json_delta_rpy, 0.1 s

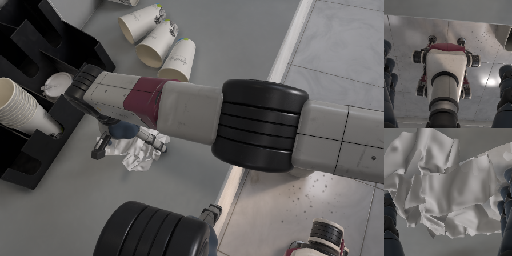R 737 -158 869, 0 0 -100, 99 10 0, 126, tips 0 -75 145, 23 74 147, 0 74 147, -23 74 147. L 460 11 1028, 0 0 -100, 0 -100 0, 126, tips 0 76 145, 23 -74 147, 0 -74 147, -23 -74 147. Camera 402 -16 1486, 31 -33 -89, -89 -42 -15

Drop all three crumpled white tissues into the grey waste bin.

{"right": {"position": {"x": -0.8, "y": 0.1, "z": -2.4}}}
